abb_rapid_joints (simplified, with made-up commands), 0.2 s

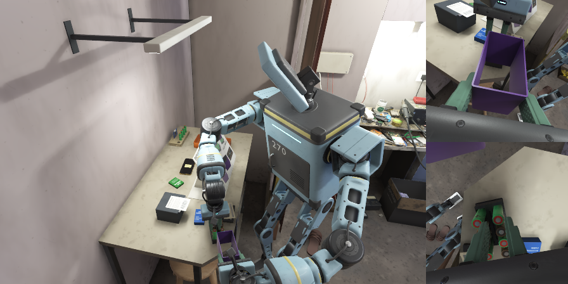R joints 102 2 -107 72 93 -72 -2, 491 35 88, 0 1 -100, 95 -32 0, 24. L joints 80 38 -71 56 -47 88 -99, 531 208 143, -27 -83 -50, -95 32 -1, 59. Torso joints 487. Base. Camera 833 641 973, -40 -73 -55, -87 49 -1
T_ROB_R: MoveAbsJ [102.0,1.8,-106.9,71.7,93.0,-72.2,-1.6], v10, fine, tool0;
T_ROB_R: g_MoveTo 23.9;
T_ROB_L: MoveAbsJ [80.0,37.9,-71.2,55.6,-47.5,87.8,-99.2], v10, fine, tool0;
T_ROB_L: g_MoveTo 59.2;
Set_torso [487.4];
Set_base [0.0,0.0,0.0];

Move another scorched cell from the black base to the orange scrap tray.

T_ROB_R: MoveAbsJ [104.5,5.2,-106.7,80.7,92.8,-72.7,3.7], v200, fine, tool0;
T_ROB_L: MoveAbsJ [79.9,37.8,-71.2,55.5,-47.5,87.9,-99.2], v10, fine, tool0;
T_ROB_L: g_MoveTo 50.0;
